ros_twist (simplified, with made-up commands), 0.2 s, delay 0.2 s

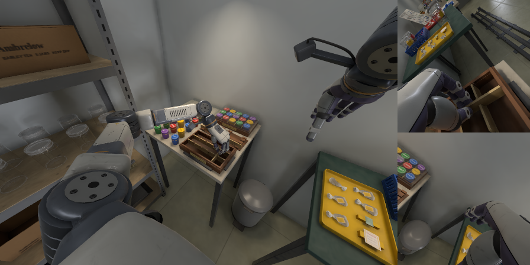R 518 -1 336, 0 0 -100, 100 0 0, 96, tips 15 -12 123, 21 106 124, 4 106 125, -13 107 122, -28 104 102. L 518 259 49, 1 -8 -100, -2 100 -8, 0, tips 15 -42 124, 23 -54 125, 7 -54 125, -10 -41 59, -19 -35 60. Base. Camera 114 54 544, 59 49 -65, 64 -77 0

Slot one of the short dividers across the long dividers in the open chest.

right_twist: {linear: {x: 0.000, y: 0.000, z: 0.000}, angular: {x: 0.00, y: 0.00, z: 0.00}}
right_gripper: {position: 0.096}
right_thumb: {thumb_x: 0.000, thumb_y: 0.000, thumb_z: 0.000}
right_index: {index_x: 0.000, index_y: 0.000, index_z: 0.000}
right_middle: {middle_x: 0.000, middle_y: 0.000, middle_z: 0.000}
right_ring: {ring_x: 0.000, ring_y: 0.000, ring_z: 0.000}
right_little: {little_x: 0.000, little_y: 0.000, little_z: 0.000}
left_twist: {linear: {x: -0.001, y: 0.000, z: -0.007}, angular: {x: 0.00, y: 0.00, z: 0.00}}
left_gripper: {position: 0.000}
left_thumb: {thumb_x: 0.000, thumb_y: 0.000, thumb_z: 0.000}
left_index: {index_x: 0.000, index_y: 0.000, index_z: 0.000}
left_middle: {middle_x: 0.000, middle_y: 0.000, middle_z: 0.000}
left_ring: {ring_x: 0.000, ring_y: 0.000, ring_z: 0.000}
left_little: {little_x: 0.000, little_y: 0.000, little_z: 0.000}
cmd_vel: {linear: {x: 0.000, y: 0.000}, angular: {z: 0.00}}
